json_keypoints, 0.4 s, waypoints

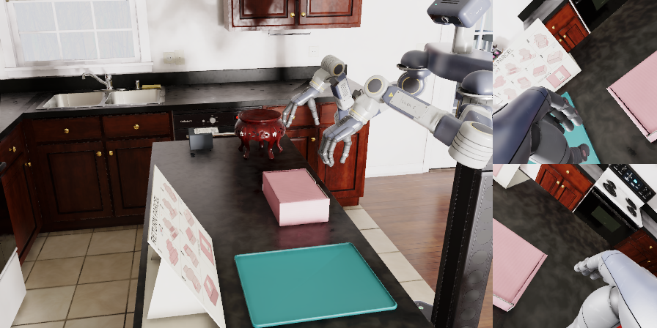R 508 -196 249, 1 1 -100, 100 5 1, 96, tips 15 -12 123, 21 103 125, 4 106 125, -13 107 122, -28 103 103. L 498 195 252, -2 -1 -100, -100 0 2, 26, tips 15 -26 125, 21 -67 126, 4 -67 125, -12 -68 122, -27 -70 109. Base. Camera 903 1427 750, -10 -92 -37, -99 12 -2
{"right": {"points": [506.0, -197.1, 368.9, 449.6, -199.2, 248.1, 565.5, -193.2, 249.7], "thumb": [15.4, -12.4, 123.0], "index": [21.1, 102.9, 125.1], "middle": [4.1, 106.2, 125.4], "ring": [-12.5, 106.6, 121.7], "little": [-27.5, 102.9, 103.0]}, "left": {"points": [500.8, 196.6, 371.9, 475.0, 195.4, 252.5, 521.1, 195.5, 251.4], "thumb": [14.9, -26.0, 124.6], "index": [21.2, -67.1, 125.6], "middle": [4.1, -67.0, 125.4], "ring": [-12.4, -68.0, 121.6], "little": [-27.4, -69.9, 109.0]}, "base": [0.0, 0.0, 0.000]}

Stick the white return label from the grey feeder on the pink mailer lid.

{"right": {"points": [499.3, -203.4, 373.7, 441.1, -203.6, 253.9, 557.1, -203.7, 253.6], "thumb": [15.5, -12.4, 123.1], "index": [21.2, 105.7, 124.1], "middle": [3.5, 105.9, 125.5], "ring": [-12.7, 106.5, 121.1], "little": [-28.0, 103.8, 102.9]}, "left": {"points": [501.2, 196.4, 371.3, 475.3, 195.4, 251.9, 521.3, 195.5, 250.7], "index": [21.2, -67.6, 125.6], "middle": [4.1, -67.4, 125.3], "ring": [-12.4, -67.9, 121.6], "little": [-27.5, -70.3, 108.9]}, "base": [0.0, 0.6, 0.000]}
